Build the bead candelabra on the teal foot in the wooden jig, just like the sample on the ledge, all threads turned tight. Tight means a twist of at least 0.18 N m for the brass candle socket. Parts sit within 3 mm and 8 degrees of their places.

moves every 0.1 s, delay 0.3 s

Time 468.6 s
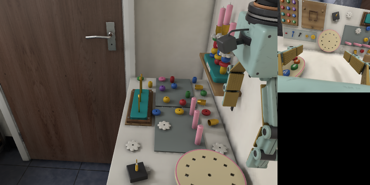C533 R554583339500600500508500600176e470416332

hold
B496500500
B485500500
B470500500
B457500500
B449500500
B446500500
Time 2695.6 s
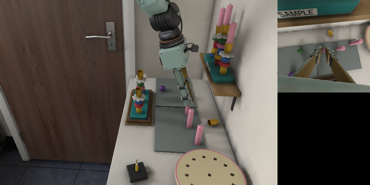C533 R549628436532594489467500406018e453464401

hold
hold
hold
hold
hold
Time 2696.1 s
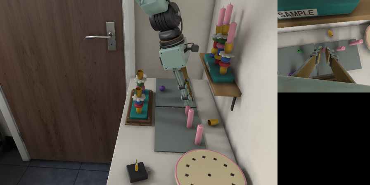C533 R549628436532594489467500406023e453464401

hold
hold
hold
hold
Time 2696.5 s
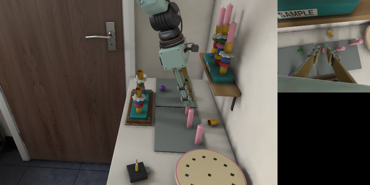C533 R549628436532594489467500406030e453464401

hold
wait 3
R500483500
R500468500500500500506
R499467500
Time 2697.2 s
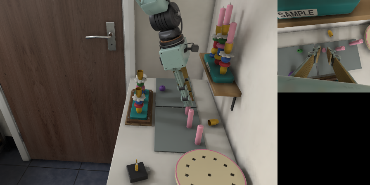C533 R549628436532594489467500406030e453464401

R500481500
R500493500
hold
hold
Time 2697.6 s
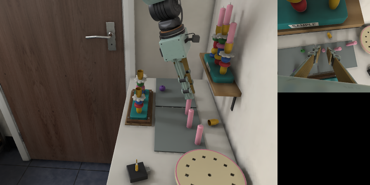C533 R549617436533594489467500406036e449457399

hold
hold
hold
R501515500
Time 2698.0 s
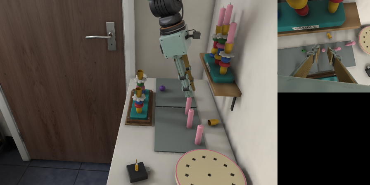C533 R549616436532594489467500406036e449456399

R501530500
R501533500
R500522500
R500509500
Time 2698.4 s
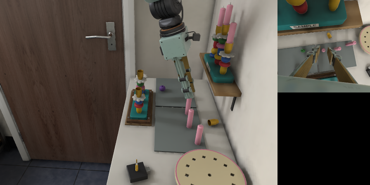C533 R550622436532594489467500406036e451460400

R500505500
hold
R500500500500500500478
hold
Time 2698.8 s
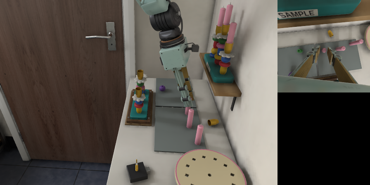C533 R550628436532594489467500406036e453464401

hold
hold
hold
hold
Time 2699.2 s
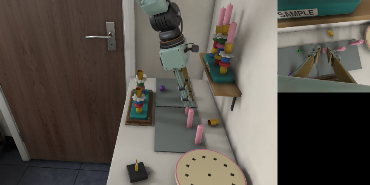C533 R550628436532594489467500406019e453464401

R500500500500500500493
R500500500500500500504
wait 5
R500491500
R500484500
R499489499
R500504499
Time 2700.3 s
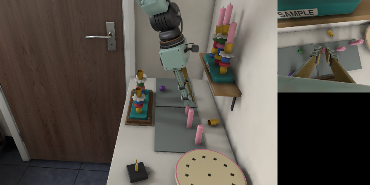C533 R550626436533594489467500406018e452463401

R501512500
R500510500
R500506500
hold
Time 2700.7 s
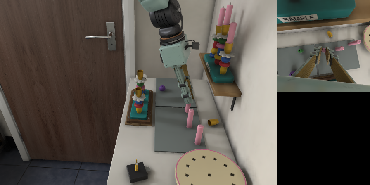C533 R550626436532594488467500406018e452463401

hold
hold
R500500500500500500511
hold
hold
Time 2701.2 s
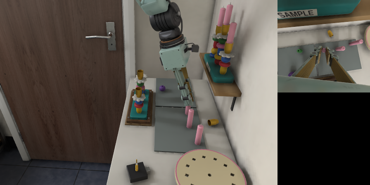C533 R550628436532594489467500406018e453464401

hold
hold
hold
hold
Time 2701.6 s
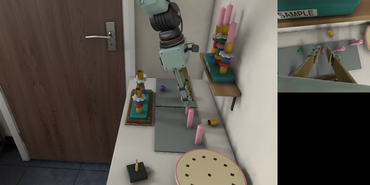C533 R550628436532594489467500406030e453464401

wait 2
R499483500
R499468500500500500506
R499466500
R500480501
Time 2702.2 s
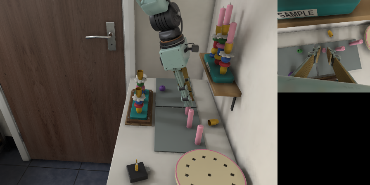C533 R550628436532594488467500406030e452462401

R500493500
hold
hold
hold
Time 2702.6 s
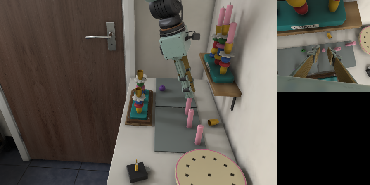C533 R549616436532594489467500406036e449456399

hold
hold
R500515500
R501530500
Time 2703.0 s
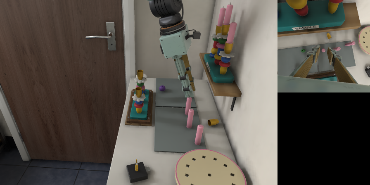C533 R549616436532594489467500406036e449456399

R501533500
R500522499
R500509500
R500505500
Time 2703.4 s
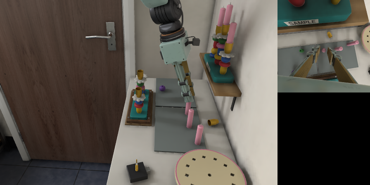C533 R550626436532594488467499406036e452462401

hold
R499499500500500500478
R500500500
R500500500
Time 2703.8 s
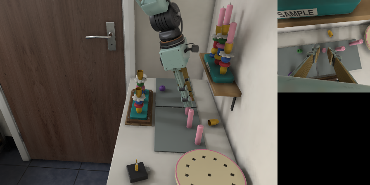C533 R550628436532594488467500406036e453464401

hold
hold
hold
hold
R500500500500500500493
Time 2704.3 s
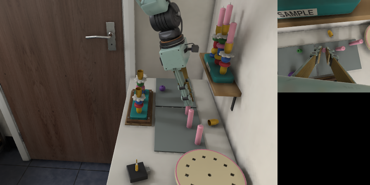C533 R550628436532594488467500406018e453464401

R500500500500500500504
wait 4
R500491500
R500484500
R499490500
R500504500
R501511500
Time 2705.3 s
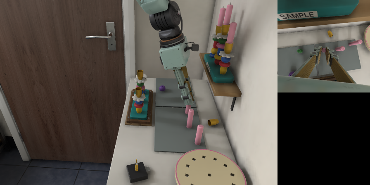C533 R550624436533594489467500406018e452462401

R500510501
R500506501
R500503500
hold
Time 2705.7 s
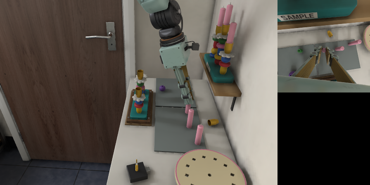C533 R550627436532594488467500406018e453463401

hold
R500500500500500500511
hold
hold
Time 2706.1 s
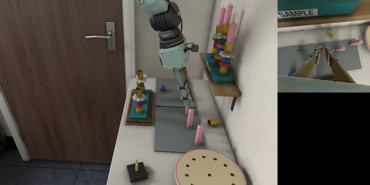C533 R550628436532594488467500406018e453464401

hold
hold
hold
hold
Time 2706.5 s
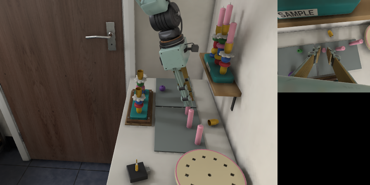C533 R550628436532594488467500406030e453464401

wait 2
R500483500
R500468500500500500506
R499467500
R500480500
R500493499500501501500
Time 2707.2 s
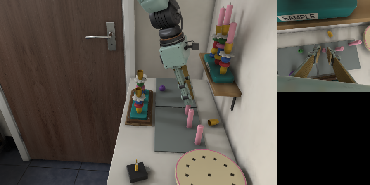C533 R549619436533594489467500406030e450460400

hold
hold
hold
hold
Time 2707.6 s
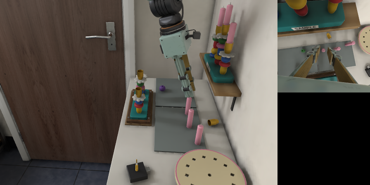C533 R549616436532594489466500406036e449456399

hold
R500515500
R501529501
R501532501
R500523500
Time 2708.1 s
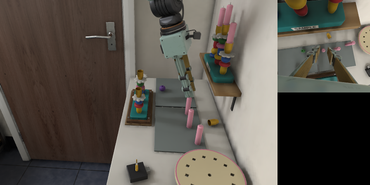C533 R549616436532594489466500406036e450458399

R499510500
hold
hold
R500499500500500500478
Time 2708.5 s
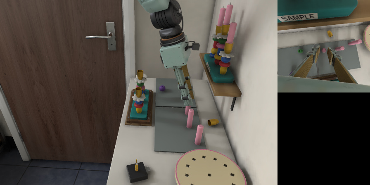C533 R550628436532594488466500406036e453464401

hold
hold
hold
hold
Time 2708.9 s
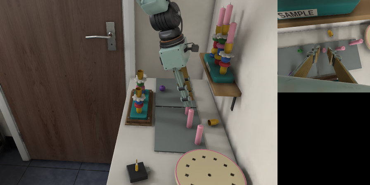C533 R550628436532594488466500406036e453464401

hold
hold
R500500500500500500493
R500500500500500500504
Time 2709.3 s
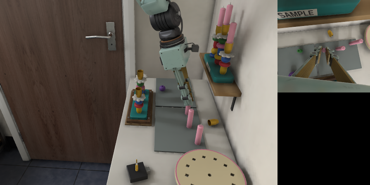C533 R550628436532594488466500406018e453464401

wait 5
R500491500
R500484500
R499490499
R500504500
R501512500
R500510500
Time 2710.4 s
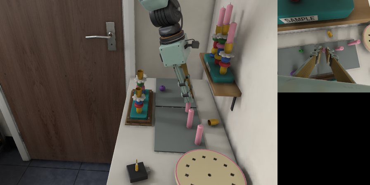C533 R549624436532594489466500406018e451461400

R500506500
hold
hold
hold
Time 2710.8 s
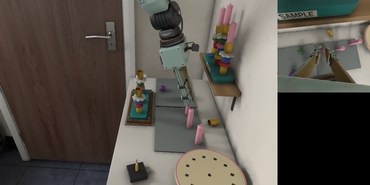C533 R550628436532594488466500406018e453464401

R500501500500500500511
hold
R500500500
hold
hold
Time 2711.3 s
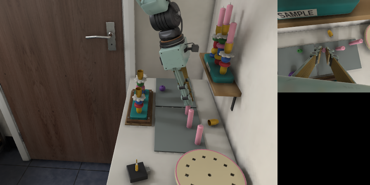C533 R549628436532594488466500406028e453464401

hold
hold
hold
hold
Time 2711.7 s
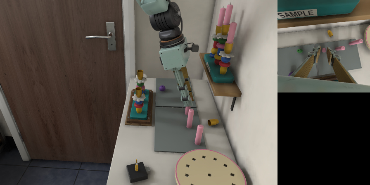C533 R549628436532594488466500406030e453464401

hold
R500483500
R500468500500500500506
R499467500
R500481500
R501493500
hold
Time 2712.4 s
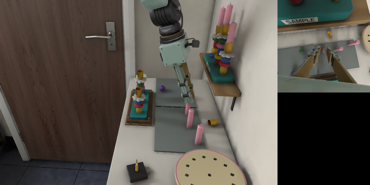C533 R549617436533594489467500406035e449457399

hold
R500501500
hold
hold
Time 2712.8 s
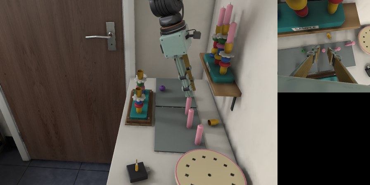C533 R550616436532594488466500406036e449457399

R500515500
R500530500
R501533500
R500522499
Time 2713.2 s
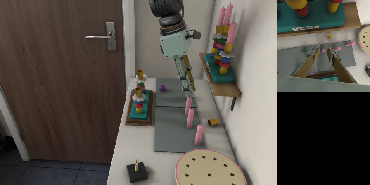C533 R549617436532594489466500406036e450458399

R499509500
R499505500
hold
R500500500500500500478
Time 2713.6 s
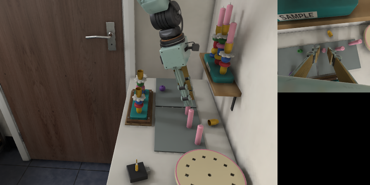C533 R550628436532594488466500406036e453464401

hold
hold
hold
hold
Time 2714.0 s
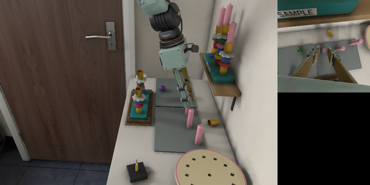C533 R549628436532594488466500406026e453464401

hold
R500500500500500500493
R500500500500500500504
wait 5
R500490500
R500484500
R499490500
R500505500
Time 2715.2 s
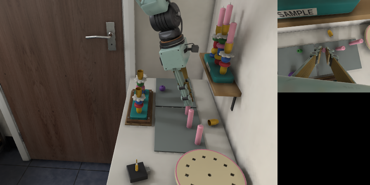C533 R549628436532594488466500406018e452463401

R501512500
R501510500
R500506500
hold
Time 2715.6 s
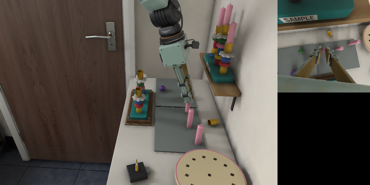C533 R549626436532594488466500406018e452463401

hold
hold
R500501500500500500511
R500500500
